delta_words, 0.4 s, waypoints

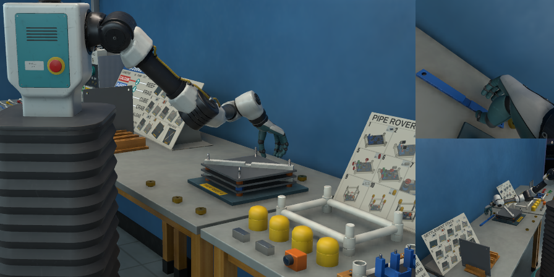R 224 554 2184, 0 100 0, 87 -1 50, 37, tips 15 21 124, 21 73 125, 4 72 125, -12 73 122, -27 75 109. Base. Camera 615, 0 22 98, 100 0 0

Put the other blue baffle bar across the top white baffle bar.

R right 1 down 49 away 1 tipaway 0 close 1t500501500i500500500m500500500r500500500l499500500 B500500500
